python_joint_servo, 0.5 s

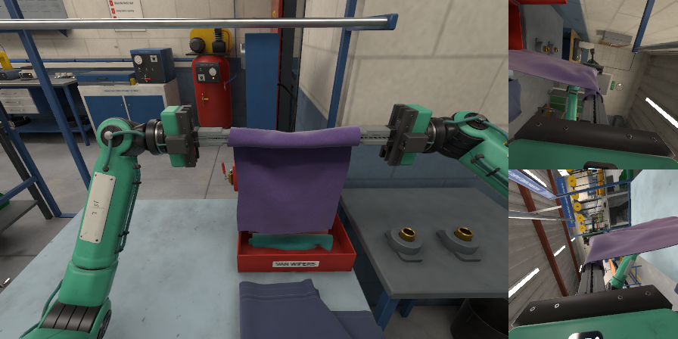R joints 69 58 -49 99 -23 59 -152, 573 -201 429, -1 100 0, 0 0 -100, 2. L joints 51 14 -12 105 -79 74 -118, 573 37 429, 1 -100 1, -1 1 100, 2. Torso joints 609. Base. Head 0 30. Camera 146 -7 604, 86 0 -50, 0 -100 0
right.servo_j([1.212, 1.019, -0.857, 1.731, -0.409, 1.026, -2.645])
right.gripper.move(0.002)
left.servo_j([0.892, 0.246, -0.212, 1.825, -1.378, 1.296, -2.057])
left.gripper.move(0.002)
torso.move(0.609)
base.move(0.000, 0.000, 0.000)
head.move(-0.002, 0.525)

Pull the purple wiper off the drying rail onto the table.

right.servo_j([1.212, 1.018, -0.857, 1.731, -0.410, 1.026, -2.646])
right.gripper.move(0.000)
left.servo_j([0.891, 0.247, -0.210, 1.824, -1.377, 1.297, -2.059])
left.gripper.move(0.000)
base.move(-0.002, 0.112, 0.000)
head.move(-0.001, 0.527)
